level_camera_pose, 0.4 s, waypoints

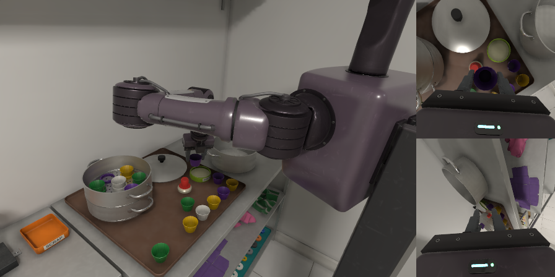R 408 525 931, -83 53 20, 29 70 -66, 28. L -21 507 829, -10 94 33, 96 0 29, 51. Base. Camera 676, 3 45 89, 100 -6 0
R602631483417553520529570434028 L495627457490594533596500529051 B500500500

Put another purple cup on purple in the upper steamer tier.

L458620453481594528582500557046
